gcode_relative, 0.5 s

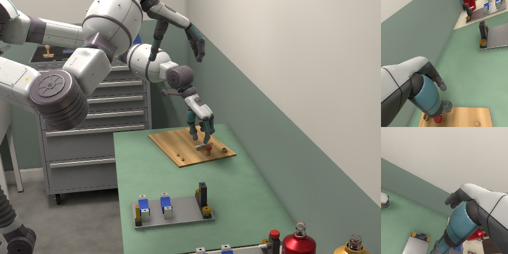R 700 -123 523, 0 0 -100, 100 0 0, 119, tips 21 -14 152, 30 130 154, 6 130 155. L 790 180 118, 0 2 -100, -75 66 1, 16, tips 22 -32 153, 23 -83 155, 8 -55 93. Camera 699 -1644 892, 3 93 -37, 100 -3 -2

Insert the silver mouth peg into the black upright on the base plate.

T1 G91 G1 X0.0 Y-0.1 Z0.0
T2 G91 G1 X6.4 Y99.5 Z-26.2 A0.1 B0.3 C-17.1 S16.3
